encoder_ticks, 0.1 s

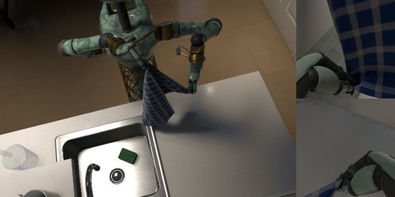R joints 149 23 83 89 45 39 -93, 429 42 1489, 82 48 -31, 27 16 95, 0, tips 10 37 104, 18 39 104, 2 41 107. L joints 124 67 95 108 -93 -64 30, 448 203 1245, 40 -14 -91, -86 28 -42, 0, tips 11 -38 104, 18 -40 105, 3 -40 106. Torso joints 749. Camera 874 36 2182, -42 -1 -91, 21 97 -11
3749,2308,2995,3063,2562,2497,991,0,10,37,104,18,39,104,2,41,107,3462,2805,3133,3278,987,1315,2390,0,11,-38,104,18,-40,105,3,-40,106,749

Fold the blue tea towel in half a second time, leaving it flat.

3748,2309,2995,3063,2561,2496,991,0,16,66,88,15,21,94,5,28,99,3462,2804,3133,3278,987,1314,2390,0,16,-67,89,15,-20,94,5,-29,99,749
